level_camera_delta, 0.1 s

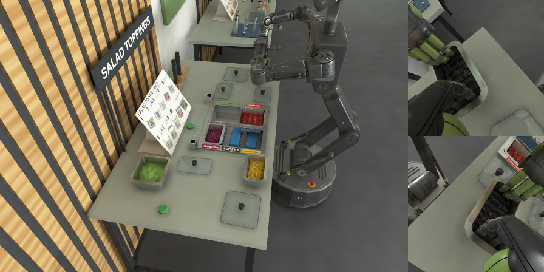R 363 1063 1930, 5 95 30, -18 31 -93, 83, tips 15 -1 125, 21 98 125, 4 98 125, -13 96 122, -28 95 107. L 318 1062 1708, -6 95 -30, -19 -31 -93, 84, tips 15 1 125, 21 -97 125, 4 -98 125, -12 -96 121, -26 -92 108. Base. Camera 2019, -3 68 73, 100 5 0

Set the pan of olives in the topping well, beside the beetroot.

R521474515502503500484t500500500i500486502m500487500r500494501l500500500 L512476504499501501485t500499499i500514502m499514500r501506501l499497498 B500500500
